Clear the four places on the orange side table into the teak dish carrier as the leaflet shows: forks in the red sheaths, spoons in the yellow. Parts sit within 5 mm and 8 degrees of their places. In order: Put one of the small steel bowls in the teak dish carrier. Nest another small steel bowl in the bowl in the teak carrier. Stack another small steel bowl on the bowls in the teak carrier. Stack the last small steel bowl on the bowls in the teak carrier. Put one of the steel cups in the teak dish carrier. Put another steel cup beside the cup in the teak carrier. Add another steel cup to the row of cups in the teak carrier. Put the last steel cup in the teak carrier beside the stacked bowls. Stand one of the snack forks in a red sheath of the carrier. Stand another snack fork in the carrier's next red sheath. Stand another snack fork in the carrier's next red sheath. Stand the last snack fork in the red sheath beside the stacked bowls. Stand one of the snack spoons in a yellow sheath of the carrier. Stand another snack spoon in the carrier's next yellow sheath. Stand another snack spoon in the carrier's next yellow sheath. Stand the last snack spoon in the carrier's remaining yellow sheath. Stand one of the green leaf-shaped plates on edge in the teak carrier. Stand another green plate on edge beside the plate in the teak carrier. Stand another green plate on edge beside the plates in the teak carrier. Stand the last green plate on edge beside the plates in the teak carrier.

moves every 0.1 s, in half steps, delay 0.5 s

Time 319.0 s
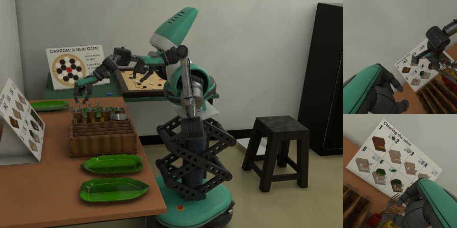C521 R401654681479597494406478475006t515532624i515563626m507543573r490541565l478540558e437621777 L471616657453588496588547508008t515470625i515437626m507456574r490460566l479461559e532663634

hold
R504476513
R506454521e499468520
R506446527e501460521
R506452524e501470518
R502470514
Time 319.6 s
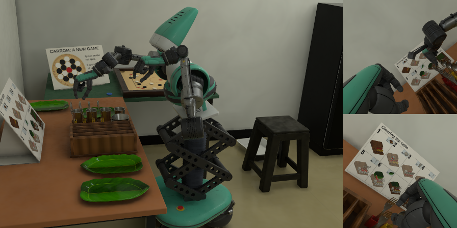C521 R401649681478597494406478475007t515532624i515563626m506543574r490540566l479539559e438619776 L471616657453588496588547508008t515470625i515437626m507456574r490460566l479461559e532663634

R501490504
hold
hold
hold
Rt500495501i500506501m500500504
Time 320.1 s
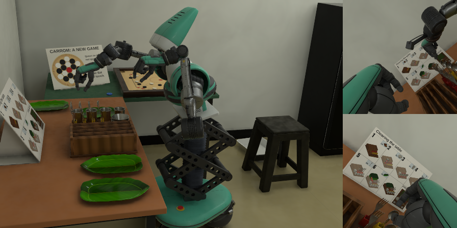C521 R402638687478597494406477476007t515532624i515563626m506543574r490540566l479539559e438612781 L471616657453588496588547508008t515470625i515437626m507456574r490460566l479461559e532663634

Rt499482502i499520502m499504521
Rt500468501i505533501m499526543
Rt500463498i505534498m499549544
Rt501473497i504523496m501557528
Ri505511497
Rm501519501
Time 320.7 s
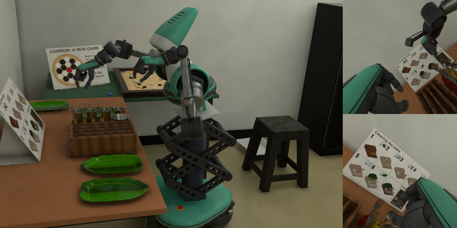C521 R402638687478597494406478475011t515529625i515566626m506543577r490540566l479539559e438612781 L471616657453588496588547508008t515470625i515437626m507456574r490460566l479461559e532663634

Rm501506499
R500498503500498500500t499502501i501497501m500497500
R498496515501492499500t499508501i500492500m500490499
R494496535503482494500t500511501i500489500m500488500
R489514565505468490500t500513501i500490500m500488500
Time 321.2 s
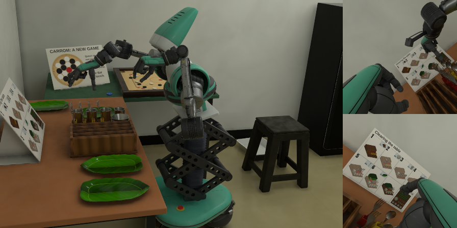C521 R402638687478597494406478475096t515489623i522604625m506602626r490540566l479539559e438612781 L471616657453588496588547508008t515470625i515437626m507456574r490460566l479461559e532663634

R484534589506458486500i501490499m500488500e466532616
R484550600506450483500i500488500m500488500e473546626
R485556601503446483500t500503498i500489500m500488500e485554628
R486560603501446483500t500507499i500488500m500488500
R489560606499446484500t500510500i500488500m500488500
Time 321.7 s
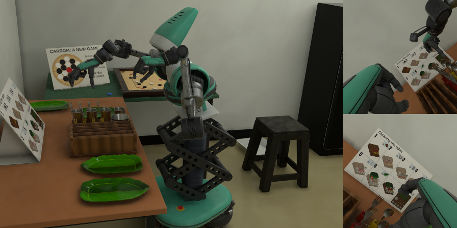C521 R402638692482598494408481466083t515496624i523594625m506595625r490540566l479539559e436612786 L471616657453588496588547508008t515470625i515437626m507456574r490460566l479461559e532663634

R492562606498446486500t500511500i500489500m500490500
R493560604495448488500t500511500i500495500m500495500
R498556603492450491500t500511500i500496500m500497500
R500554603489452494500t500500499i500499500e541542579
R503554603486454497500t500502499i500496499m500497499r500500499l500500499e545532575
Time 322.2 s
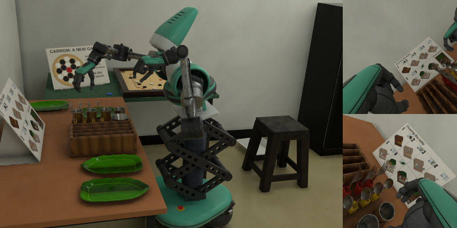C521 R399652719499600493432495427053t515508624i524577625m506576625r490540566l479539559e430625819 L471616657453588496588547508008t515470625i515437626m507456574r490460566l479461559e531663634

R506552604484456501500t500502500i500499500m500499500r500500501l500500501e549532567
R512550604484456507500t500505500l500500501e552530561
R516550602484456509500r500500501e552520556
R519556597484458512500i500499500m500499500r500500499l500500499
R520556586485462514500t500503499m500498499r500500497l500500498
